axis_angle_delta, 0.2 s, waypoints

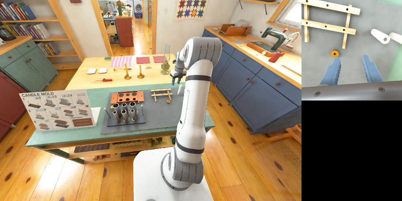R 638 -148 194, 0 1 -100, 26 -97 -1, 42. Base. Head -7 49. Camera 1 140 739, 65 -8 -75, -12 -99 0

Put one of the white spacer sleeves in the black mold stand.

position: 2.7 -4.6 -0.6; rotation: -0.70 -0.53 -0.48 0.6
base: 0.0 0.0 0.0
head: 0.1 0.0
